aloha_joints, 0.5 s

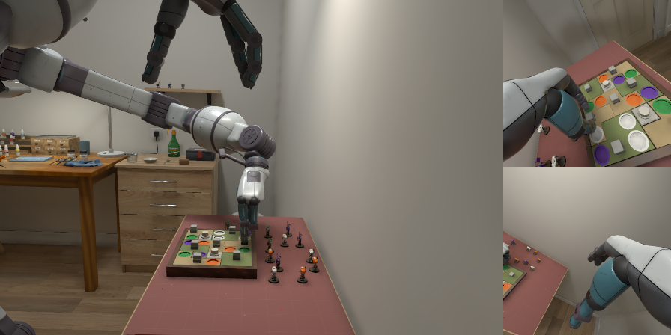R joints 83 43 -27 123 54 -114 45, 653 -234 1214, 0 0 -100, 100 0 0, 119, tips 21 -14 152, 30 130 154, 6 130 155. L joints 90 41 -81 85 105 -59 -54, 726 104 839, -5 -1 -100, -4 100 -1, 14, tips 21 -34 153, 23 -82 155, 9 -54 93. Torso joints 474. Base. Camera 726 -764 1181, 1 98 -19, 100 -1 3
[1.568, 0.720, -1.406, 1.488, 1.830, -1.030, -0.943, 0.12, 0.021, -0.034, 0.153, 0.023, -0.082, 0.155, 0.009, -0.054, 0.093, 1.443, 0.756, -0.469, 2.148, 0.940, -1.992, 0.793, 1.00, 0.021, -0.014, 0.152, 0.030, 0.130, 0.154, 0.006, 0.130, 0.155, 0.474, 0.000, 0.000, 0.000]

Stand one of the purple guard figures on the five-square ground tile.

[1.630, 0.777, -1.419, 1.563, 1.772, -0.934, -0.684, 0.09, 0.021, -0.036, 0.153, 0.023, -0.080, 0.155, 0.009, -0.054, 0.093, 1.447, 0.754, -0.469, 2.148, 0.940, -1.994, 0.794, 1.00, 0.021, -0.014, 0.152, 0.030, 0.130, 0.154, 0.006, 0.130, 0.155, 0.473, 0.000, 0.000, 0.000]
